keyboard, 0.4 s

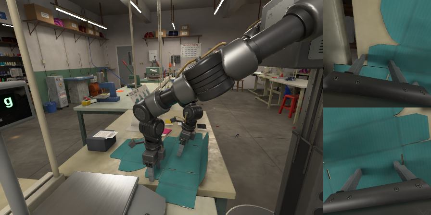R 87 437 715, -26 96 8, 27 0 96, 92. L -40 438 545, 2 100 5, 33 -5 94, 66. Base. Camera 454, -1 28 96, 100 3 0

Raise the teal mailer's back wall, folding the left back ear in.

L> d4 f1 w7
